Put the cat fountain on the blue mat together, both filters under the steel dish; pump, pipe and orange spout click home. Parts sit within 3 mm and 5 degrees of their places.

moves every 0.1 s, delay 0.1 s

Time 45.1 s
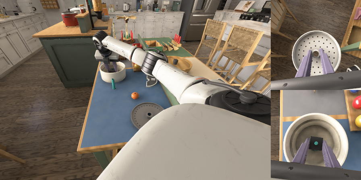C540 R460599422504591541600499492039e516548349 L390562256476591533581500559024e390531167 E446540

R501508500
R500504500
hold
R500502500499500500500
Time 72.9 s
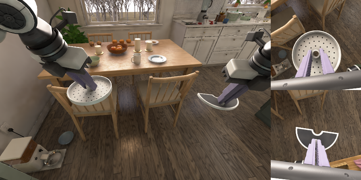C540 R579573324506596527598500480004e627539261 L457562333512591539595500469024e385531281 E500540

B538499459
B541499456
B544498453
B548497449
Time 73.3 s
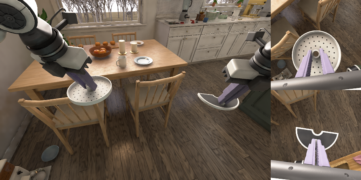C540 R579573324506596527598500480004e627539261 L457562333512591539595500469024e385531281 E500540

L501500501 B551497446
B554497443
B556497440
B558497437
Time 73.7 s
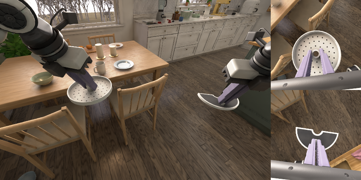C540 R579573324506596527598500480004e627539261 L457562333512591539595500469024e385531281 E500540

B561497435
B563496433
B565495430
B567495428
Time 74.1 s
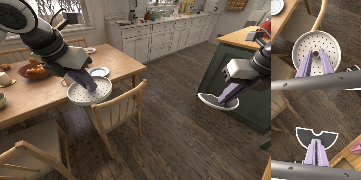C540 R579573324506596527598499480004e627539261 L457562333512591539595500469024e385531281 E500540

R501500499 B569496427
L501500500 B570496426
B571495424
B572494423
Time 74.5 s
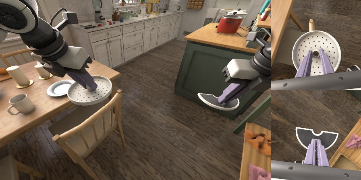C540 R579572324506596527598499480004e627539261 L457562333512591539595500469024e385531281 E500540

B572494422
B573495422
B573495422
B573495421
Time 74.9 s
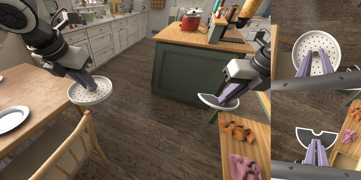C540 R579573324506596527598500480004e627539261 L457562333512591539595500469024e385531281 E500540

B573495421
B573495422
B573495423
B572495423
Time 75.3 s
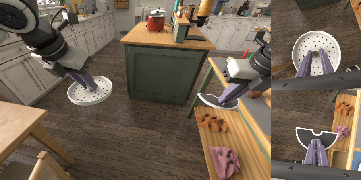C540 R579573324506596527598500480004e627539261 L457563333512591539595500469024e385531281 E500540

B571495424
R501500500 B570495425
B568495427
B567495429
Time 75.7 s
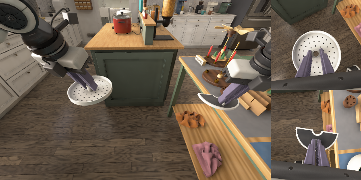C540 R579573324506596527598500480004e627539261 L457563333512591539595500469024e385531281 E500540

B565496431
B563496433
B560496435
B558497437
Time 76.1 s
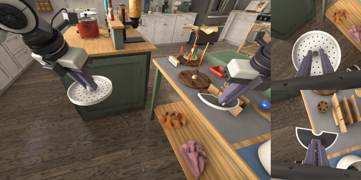C540 R579573324506596527598500480004e627539261 L457563333512591539595500469024e385531281 E500540

B556497440
B553497443
B550497446
L500499499 B548498449
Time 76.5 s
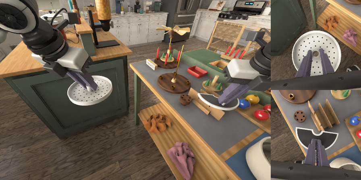C540 R579573324506596527598500480004e627539261 L457563333512591539595500469024e385531281 E500540

B545499453
R499500500 B541499457
B537498460
L500499499 B534498463
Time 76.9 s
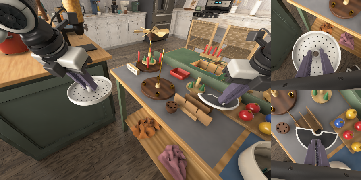C540 R579573324506596527598500480004e627539261 L457563333512591539595500469024e385531281 E500540

B531499467
B527500471
B523500476
B519500480
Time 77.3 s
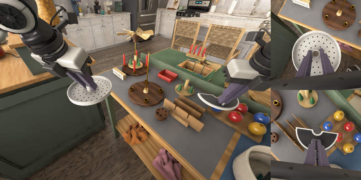C540 R579573324506596527598500480004e627539261 L457563333512591539595500469024e385531281 E500540

R500500500 B515500484
R499500501 L499499499 B511500487
B507500492
B504500496
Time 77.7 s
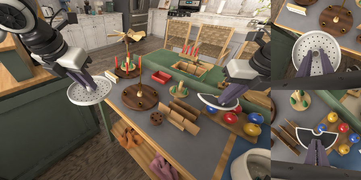C540 R579573324506596527598500480004e627539261 L457562333512591539595500469024e385531281 E500540

R500499499 B501500495
L500500500 B499500488
B498500477
L501500500 B498500465
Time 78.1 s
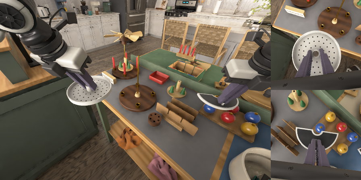C540 R579573324506596527598499480004e627539261 L457562333512591539595500469024e385531281 E500540

R501500500 B497500454
R501500499 B497500445
L501499500 B496500438
B496500433
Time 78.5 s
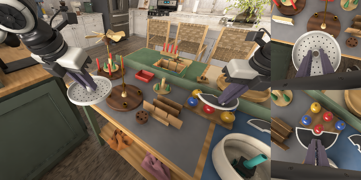C540 R579573324506596527598499480004e627539261 L457563333512591539595500469024e385531281 E500540

B496500428
R501500500 B496501425
B495501424
B495500425
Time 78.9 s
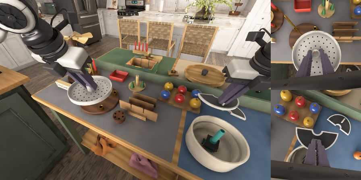C540 R579573324506596527598500480004e627539261 L457562333512591539595500469024e385531281 E500540

B495500428
B496500432
B496500438
B497500445
